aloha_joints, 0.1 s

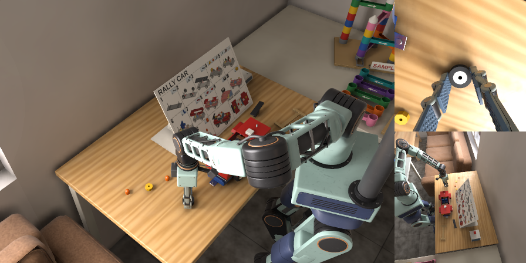R joints -67 71 -60 119 86 55 120, 416 128 25, 0 0 -100, -24 97 0, 37. Torso joints 407. Base. Camera 192 845 1138, 18 -66 -73, -96 -28 1
[-1.176, 1.234, -1.043, 2.083, 1.504, 0.959, 2.103, 0.27, 0.407, 0.000, 0.000, 0.000]

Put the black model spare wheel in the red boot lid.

[-1.195, 1.211, -1.084, 2.103, 1.474, 0.984, 2.099, 0.24, 0.407, 0.000, 0.000, 0.000]
